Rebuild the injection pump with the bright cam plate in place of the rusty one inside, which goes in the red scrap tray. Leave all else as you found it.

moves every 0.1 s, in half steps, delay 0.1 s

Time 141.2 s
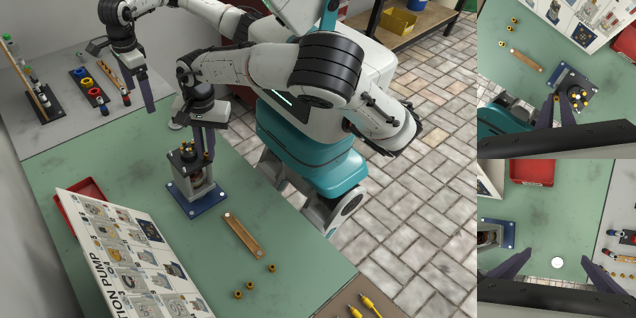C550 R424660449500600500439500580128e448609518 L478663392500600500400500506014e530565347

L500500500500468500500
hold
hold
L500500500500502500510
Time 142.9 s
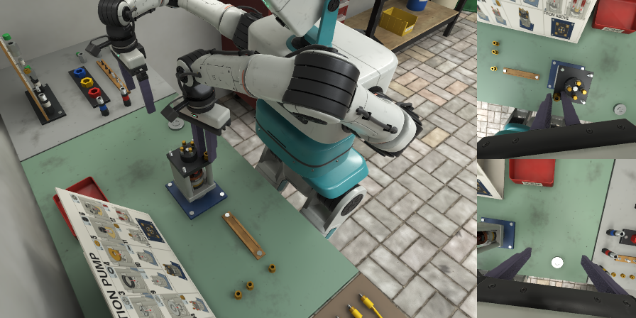C550 R424661449500600500439500580128e448609518 L478662392500600500422500563023e527570341

L500500500500616500500e485536476
L500500500500614500500
L500500500500614500500e486534482
L500502500498616500500
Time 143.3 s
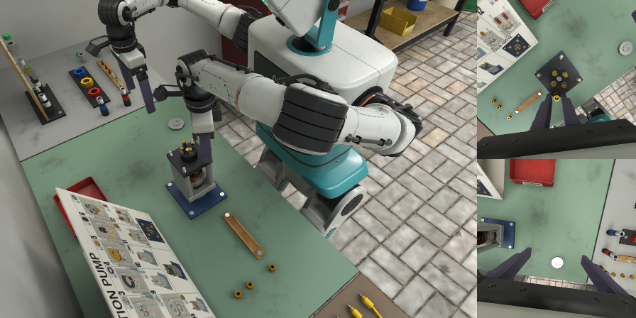C550 R424661449500600500439500580128e448609518 L478662392500600500498500600023e524578335

L500500500498616500500e487530488
L500500500500616500500
L498500500500616500500e491530489
L500502500500616500500
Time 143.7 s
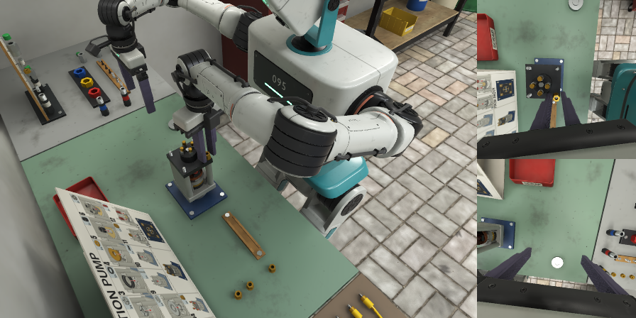C550 R424661449500600500439500580128e448608518 L478662392500600500575500566023e521586331

L500500500500616500500e493526491
L500500500500616500500
L500500500500616500500
L500500500500616500500e493524495
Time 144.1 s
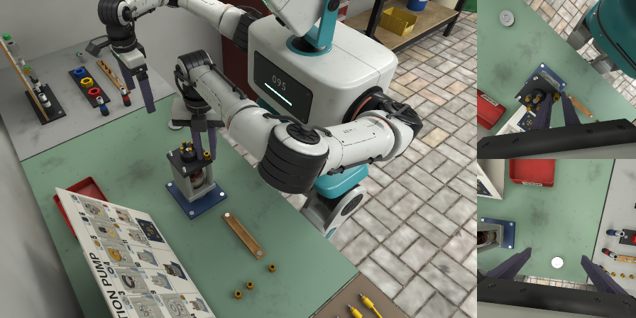C550 R424660449500600500439500580128e448609518 L478662392500600500599500485023e520592329

L500500500500616500500
L500500500500616500500e494520497
L500502500500616500500
L500500500500616500500
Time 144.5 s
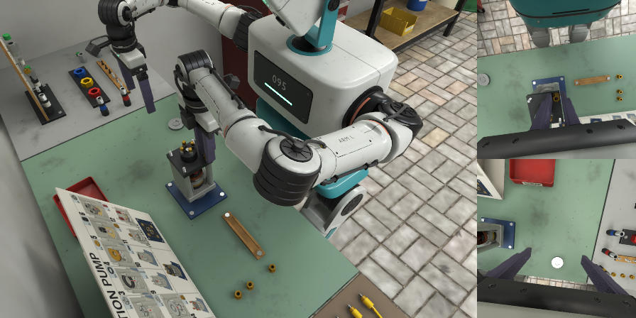C550 R424661449500600500439500580128e448609518 L478663392500600500552500415023e518597329

L500500500500614500500e496518497
L500500500500578500500
L500500500500530500500
hold
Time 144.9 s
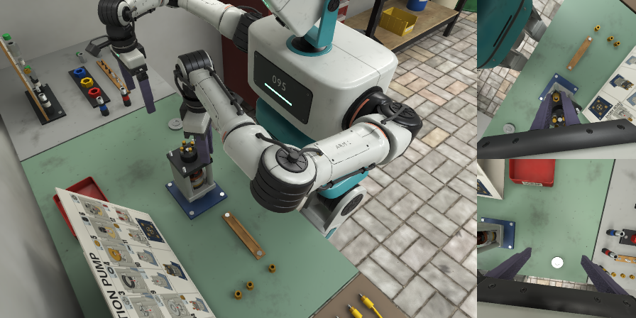C550 R424661449500600500439500580128e448609518 L478663392500600500479500402023e517601328

L500500500
L500500500500500500477
hold
hold
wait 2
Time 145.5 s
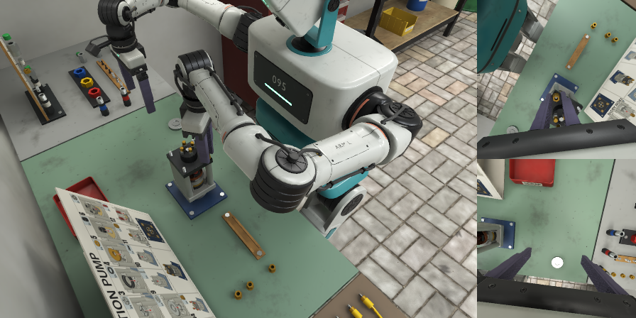C550 R424661449500600500439500580128e448609518 L478662392500600500476500403023e517602328

hold
L500500500500496500500
L500500500500460500500
L500500500500416500500
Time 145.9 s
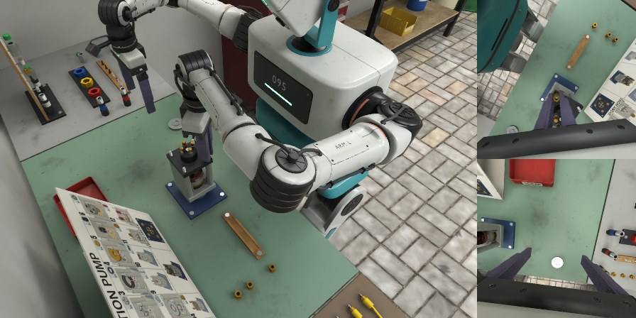C550 R424661449500600500439500580128e448609518 L478662392500600500478500403014e517602328

L500500500500390500500e508478497
L500500500500384500500
L500500500500384500500e508474501
L500500500500384500500
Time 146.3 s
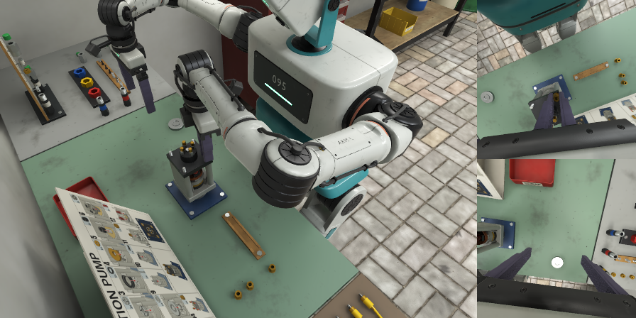C550 R424660449500600500439500580128e448608518 L478662392500600500549500413014e518598328

L500500500500384500500
L500500500500384500500e509472505
L500500500500384500500
L500500500500384500500
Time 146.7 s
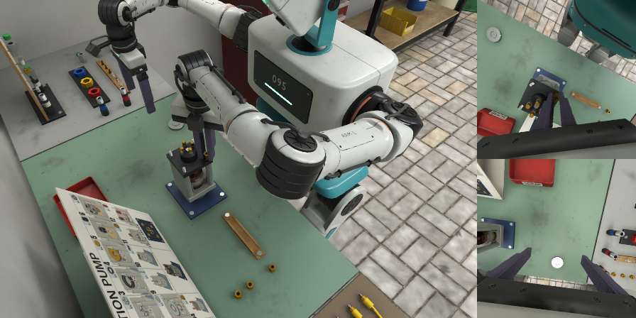C550 R424661449500600500439500580128e448609518 L478662392500600500598500481014e519592329

L500500500500384500500e509470509
L500500500500384500500
L500500500500384500500e510466513
L500500500500384500500
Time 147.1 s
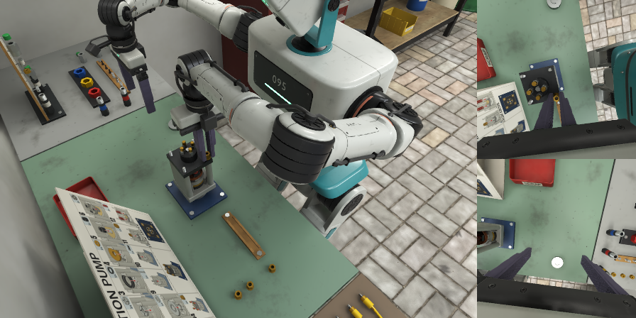C550 R424660449500600500439500580128e448609518 L478662392500600500578500563014e521586331

L500500500500384500500e512464518
L500500500500384500500
L500500500500384500500e513464522
L500500500500384500500
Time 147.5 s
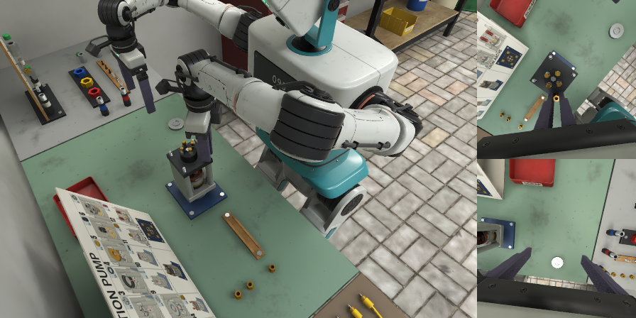C550 R424661449500600500439500580128e448609518 L478662392500600500502500600014e524579335

L500500500500384500500e513464526
L500500500500384500500
L500500500500384500500e516462532
L500500500500384500500
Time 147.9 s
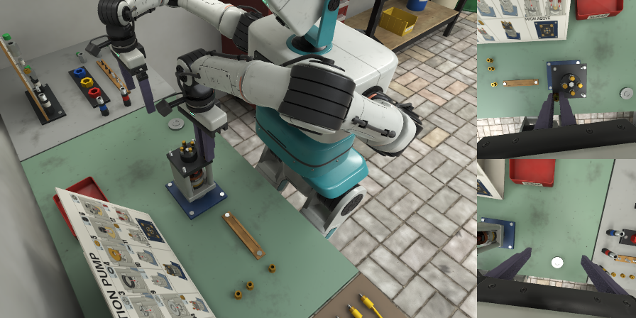C550 R424660449500600500439500580128e448608518 L478662392500600500424500565014e527571340

L500500500500384500500e517464539
L500500500500388500500
L500500500500424500500
L500500500500470500500
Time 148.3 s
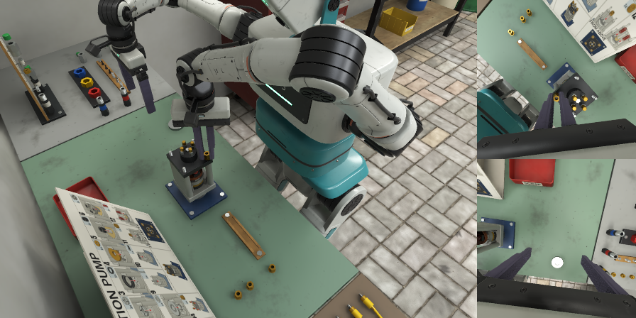C550 R424661449500600500439500580128e448609518 L478662392500600500401500485014e530563348

L500500500500494500500
hold
L500500500500500500510
L500500500500500500509
hold
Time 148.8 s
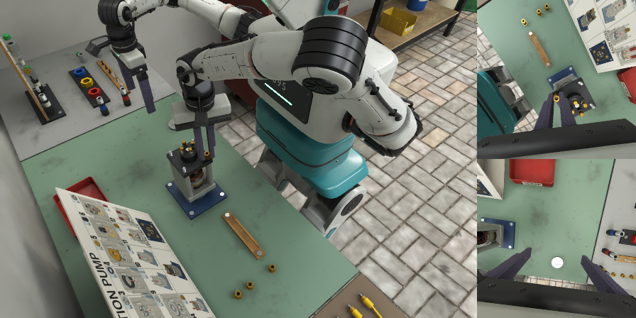C550 R424661449500600500439500580128e448609518 L478662392500600500404500471014e531562349

hold
L500500500500504500500
L500500500500540500500e496508487
L500500500500586500500
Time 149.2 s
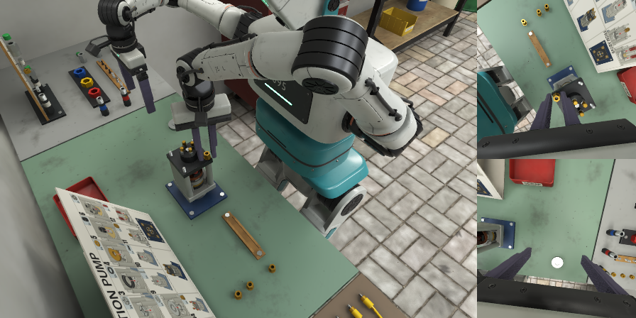C550 R424661449500600500439500580128e448609518 L478662392500600500404500472023e531562349

L500500498500610500500e485534462
L500502498500614500500
L500500500500616500500e484536468
L500500500500616500500
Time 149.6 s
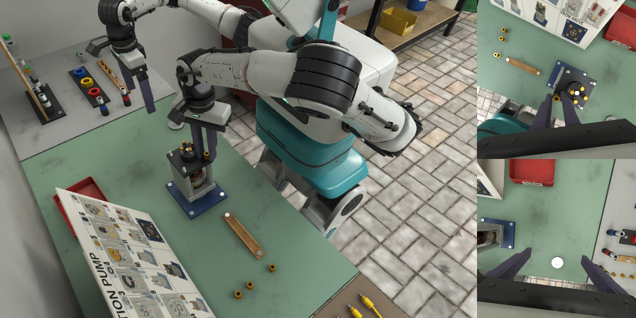C550 R424661449500600500439500580128e448609518 L478662392500600500410500544023e528569342

L500500500500616500500e485536474
L500502500500616500500
L498500500500616500500e486534480
L500500500498616500500
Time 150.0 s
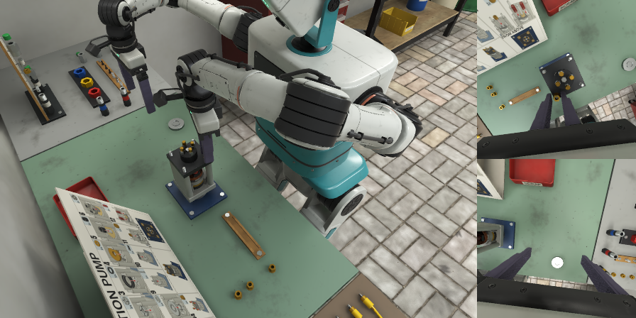C550 R424661449500600500439500580128e448609518 L478662392500600500477500597023e525577335

L500500500498616500500
L500500500500616500500e488532486
L500500500500614500500
L502500500500616500500e491528491
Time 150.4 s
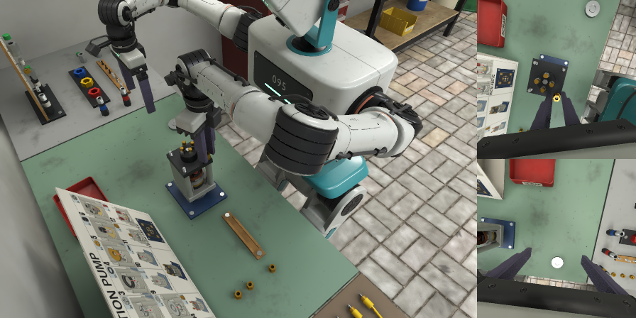C550 R424660449500600500439500580128e448609518 L478662392500600500559500580023e522584332

L500502500500616500500
L498500500500616500500e491528493
L500500500500616500500
L502500500500616500500e493524495
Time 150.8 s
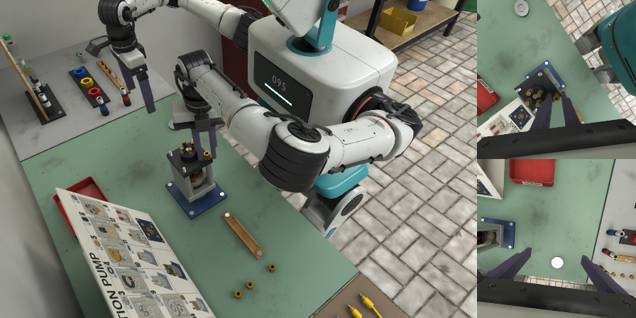C550 R424661449500600500439500580128e448609518 L478662392500600500600500507023e520591330

L500500500500616502500
L500500500500616502500
L500502500500616500500e492522499
L500500500500616500500
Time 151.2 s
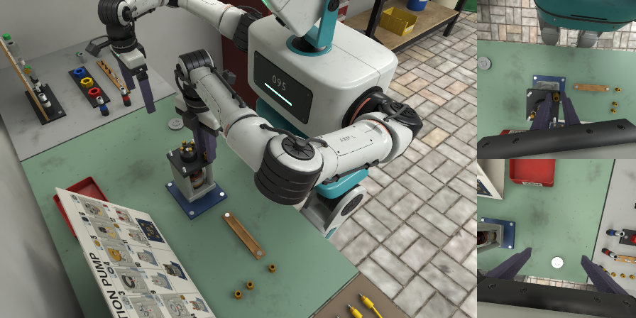C550 R424661449500600500439500580128e448609518 L479662392500600500569500428023e518597328

L500500500500616500500
L500500500500612500500e494518501
L500500500500576500500
L500500500500532500500
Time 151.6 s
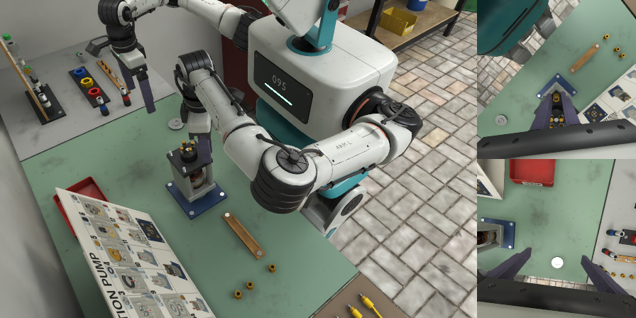C550 R424661448500600500439500580128e448609518 L478662392500600500490500400023e517601328

hold
hold
L500500500500498500477
hold
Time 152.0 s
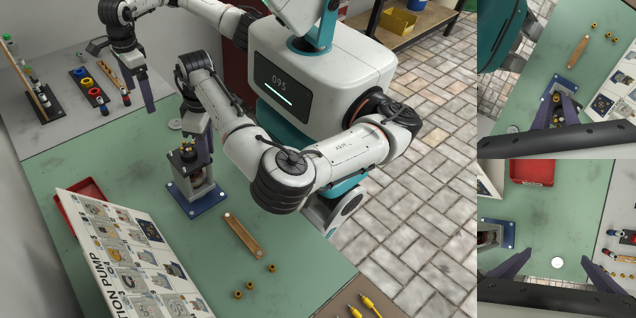C550 R424661449500600500439500580128e448609518 L478662392500600500476500403023e517602328

hold
hold
hold
hold
L500500500500498500500
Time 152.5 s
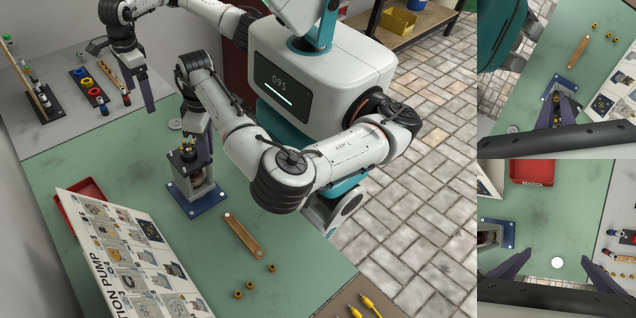C550 R424661449500600500439500580128e448609518 L478662392500600500477500403014e517602328

L500500500500462500500
L500500500500418500500
L500500500500394500500e506476503
L500500500500388500500
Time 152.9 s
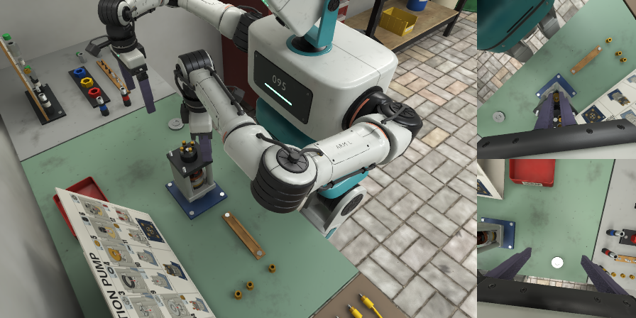C550 R424661449500600500439500580128e448609518 L478662392500600500517500401014e517601328

L500500498500388500500
L500498498500388500500e505474507
L500498498498388500500
L500498498500388500500
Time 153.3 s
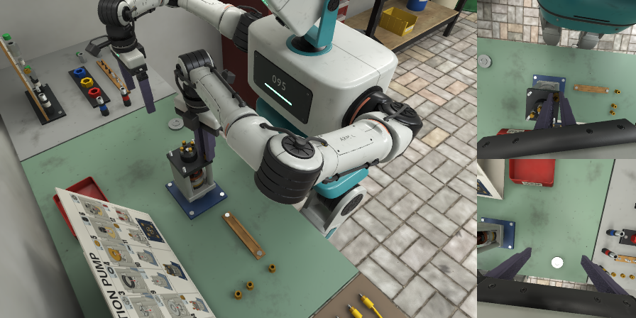C550 R424661449500600500439500580128e448609518 L478662393500600500585500447014e519596328

L500498498500388500500e509472505
L500498498498388500500
L500498498500386500500e509468511
L500498498500386498500
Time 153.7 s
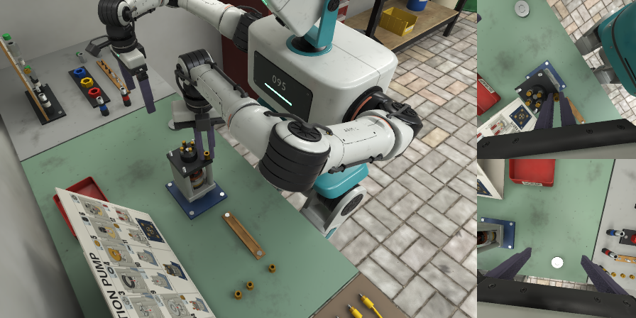C550 R424661449500600500439500580128e448609518 L478662393500600500596500528014e520590330

L500498498500388498500e508468513
L500498498500388500500
L500498498500388500500
L502498498500388498500e512466518
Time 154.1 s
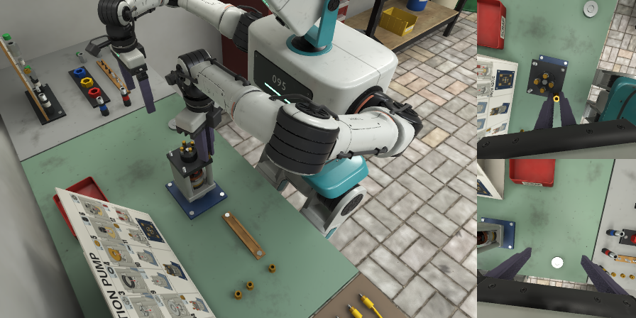C550 R424661449500600500439500580128e448608518 L478662392500600500543500590014e522584332

L502496498500388498500
L502496500500388500500
L502496500500388500500e513462526
L502496500500388498500
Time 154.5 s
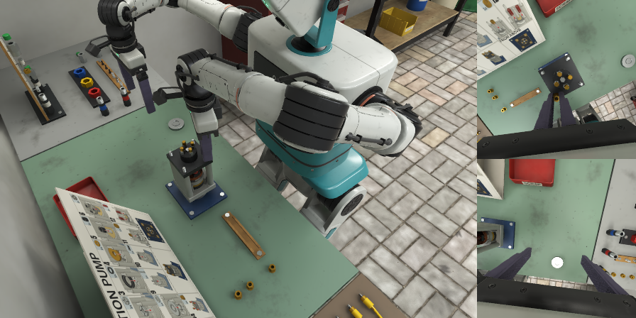C550 R424661449500600500439500580128e448609518 L478662392499600500461500592014e525577336

L502496500500388500500e516462530
L502496500500390500500
L500498500500426500500
L500500500500470498500
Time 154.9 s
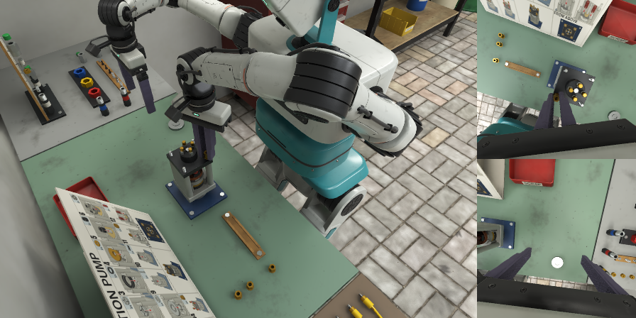C550 R424661449500600500439500580128e448609518 L479662392500600500407500536014e528569342

hold
L500500500500500500500
hold
L500484498
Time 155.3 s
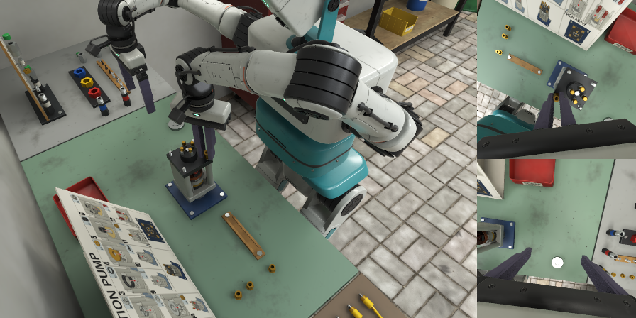C550 R424661449500600500439500580128e448609518 L478661392500600500405500530014e528568343

L503464492500504500500e517484496
L516466472500506500500
L529482445500508500500
L543510417500512500500
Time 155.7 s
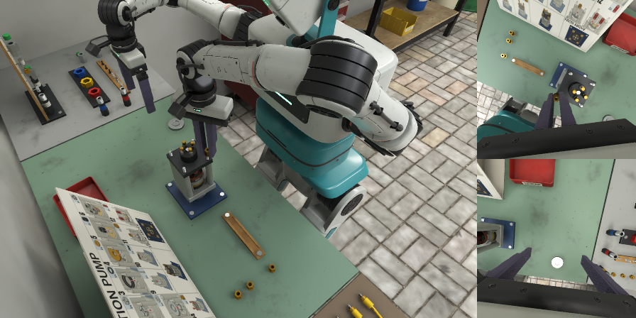C550 R424661449500600500439501580128e448608518 L481656388500600500406500533014e532565341

L554532398500516500500e563516419
L558546393500516498500e567524422
L556552396498516498500e566530426
L554560398498516500500e563538432
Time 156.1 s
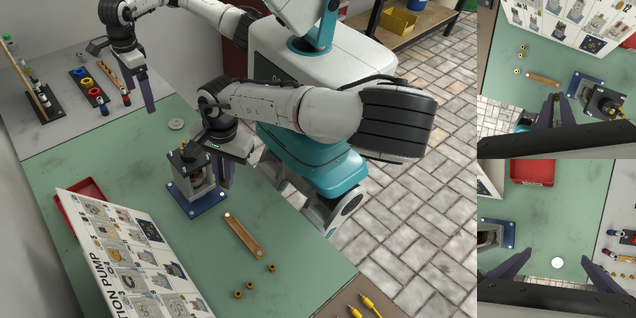C550 R424661449500600500439501580128e448609518 L492663367500600501410499543014e546569324

L553566400498516500500e565542436
L553570404498516498500e565560434
L549574405498516500500e570590428
L546582409498516500500e571606435
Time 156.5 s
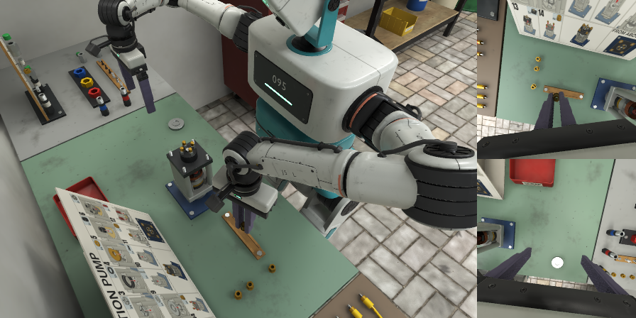C550 R424661449500600500439501580128e448609518 L504678345500600501416499554014e560579309

L543588417498516500500e567604450
L532586438498514500500e544588469
L519582462498510500500e520568482
L506564483e506552489
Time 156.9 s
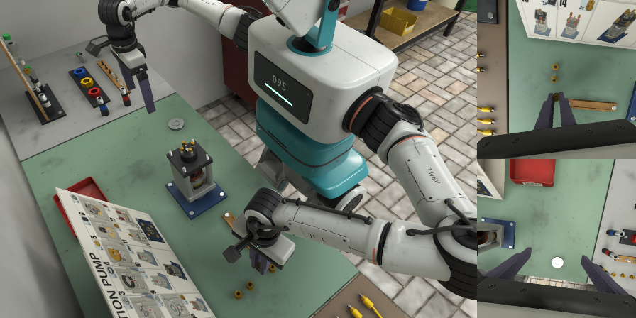C550 R424660448500600500439501580128e448609518 L512697330500600501422499563014e574601297

L501542494
L500522498
hold
L500502502500500500500
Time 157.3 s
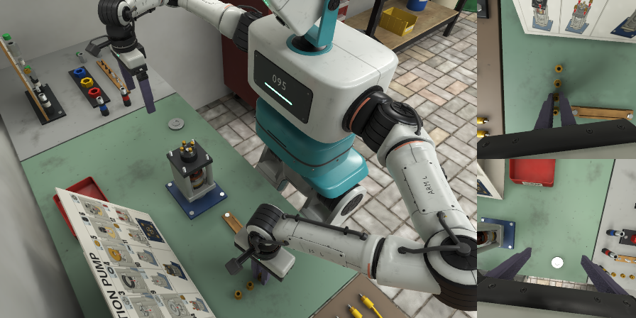C550 R424661449500600500439500580128e448608518 L513705328500600500423500564014e575609296

hold
L500500500
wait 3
L500500500500500500540
L500500500500500500540
L500500500500500500540
L500500500500500500540
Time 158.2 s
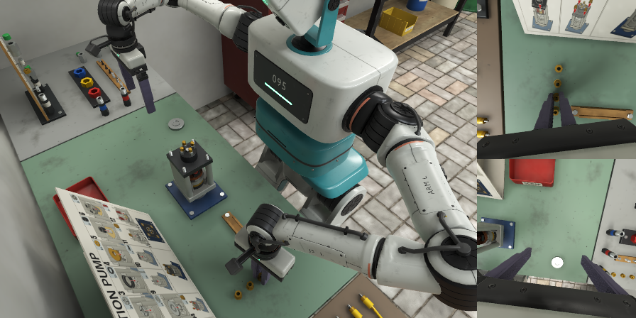C550 R424661449500600500439500580128e448608518 L513705328500600500423500564014e575609296

L500500500500500500540
L500500500500500500540
L500500500500500500540
L500500500500500500540
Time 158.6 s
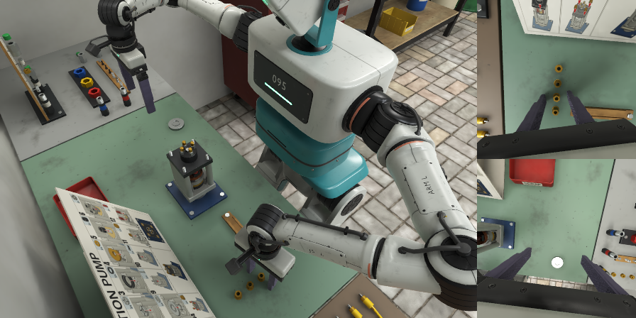C550 R424661449500600500439500580128e448608518 L513705328500600500423500564054e575609296

L500500500500500500540
L500500500500500500537
hold
hold
hold
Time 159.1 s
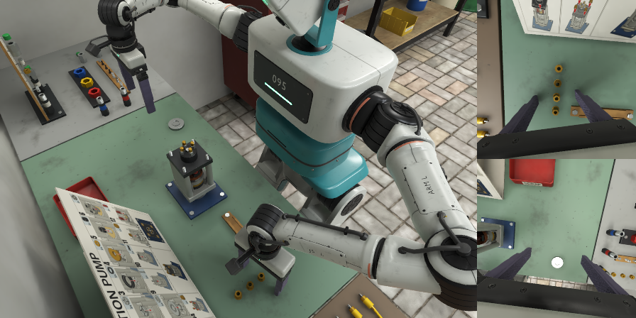C550 R424661449500600500439500580128e448608518 L513705328500600500423500564094e575609296

hold
hold
L498484502500504500500
L497460504500508500500
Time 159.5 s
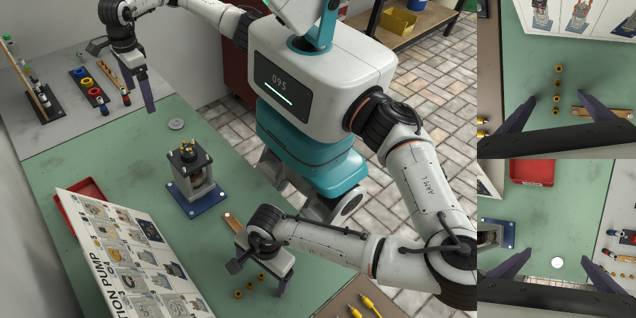C550 R424661449500600500439500580128e448608518 L513705328500600500423500564108e575609296

L487434519500524500500
L470416543500546500500
L456410563500562500500
L446414576500566498500e422446524
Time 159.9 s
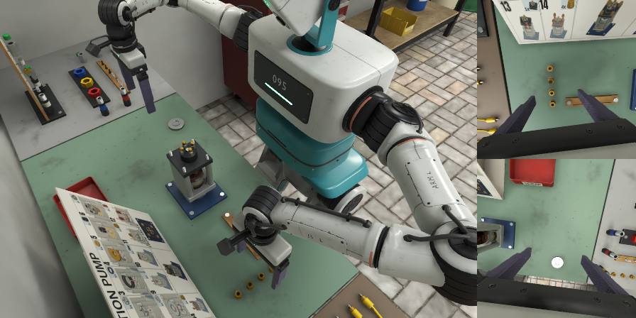C550 R424660448500600500439500580128e448608518 L510691333499600500437500578108e573604297

L443420583500566498500e411446533
L440426587500568500500e410458539
L436430588500568500500e411464545
L436434590500566500500e410468555
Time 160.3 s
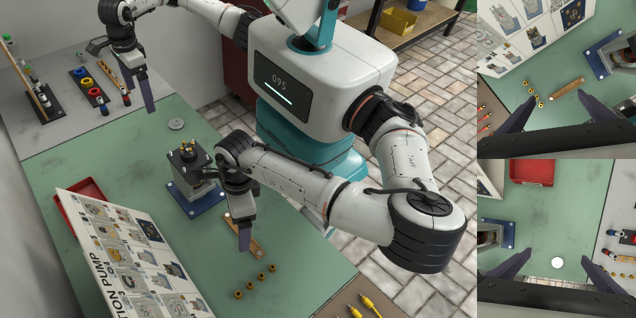C550 R424660449500600500439500580128e448608518 L497673350500600500483500599108e554593303

L433438594502566500500e414474559
L433444596502566500500e415482566
L431450598502566500500e416488574
L431458600502568502500e419494582
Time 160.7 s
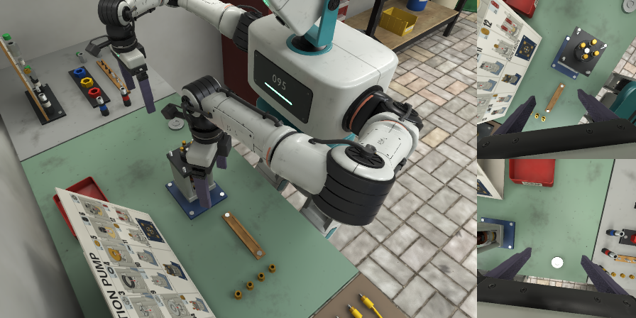C550 R424660449500600500439500580128e448608518 L483660371501600500533500594108e534587317

L436474592500562502500e429502580
L443494579500552502500e440512573
L461516553502538502500e459516549
L481536526502524502500
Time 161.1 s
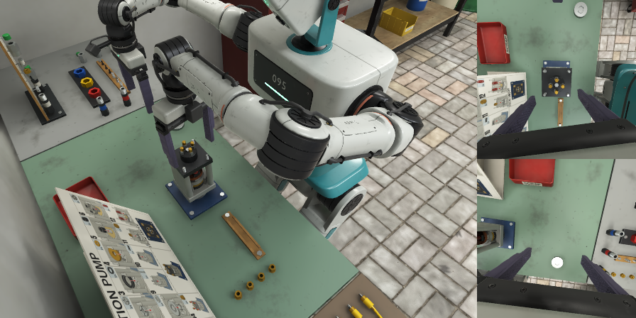C550 R424661449500600500439500580128e448608518 L469654391501600500572500570108e518587334

L493534507500512502500
L498516500
hold
hold
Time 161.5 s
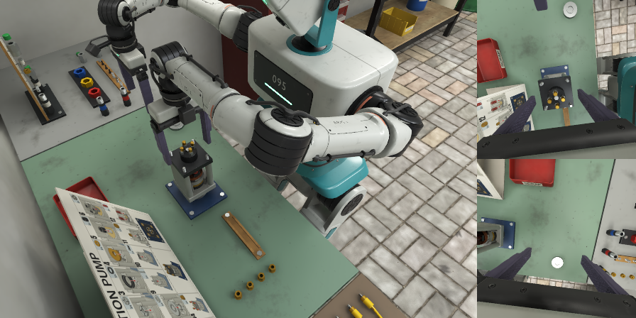C550 R424661448500600500439500580128e448608518 L466659394500600500579500561108e515590337

L500504500
L500516500
L500530500
L498536500
